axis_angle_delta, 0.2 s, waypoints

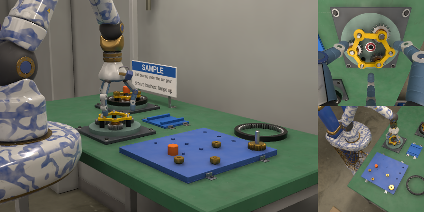R 445 154 904, 0 -1 -100, -85 53 -1, 99, tips 0 -58 147, 50 29 147, -50 29 147. Base. Camera -350 -1003 1223, 63 74 -22, 76 -65 0

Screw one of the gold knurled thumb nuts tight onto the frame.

position: 0.8 -2.9 2.1; rotation: -0.03 -0.03 -1.00 0.8; gripper: 8.1; thumb: 0.0 1.2 0.0; index: -0.9 -0.5 0.0; middle: 0.9 -0.5 0.0
base: 0.0 0.0 0.0
